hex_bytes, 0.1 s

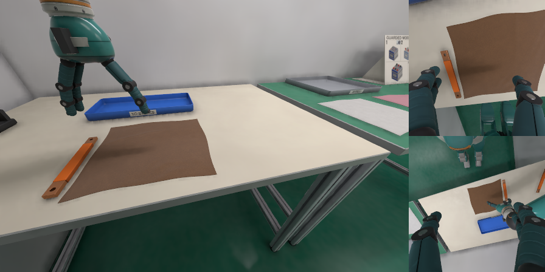R -55 -244 173, 0 100 0, -100 0 0, 126, tips 0 -75 146, 12 74 147, -12 74 147. L -206 114 278, -1 100 1, 100 1 2, 126, tips 0 75 145, 12 -74 147, -12 -74 147. Base. Head 0 34. Camera 224, 0 56 83, 100 0 0

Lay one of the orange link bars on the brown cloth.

8008008008008008000008008008008008008008008008008008008008008008000008008008008008008008008008008027DC896800800
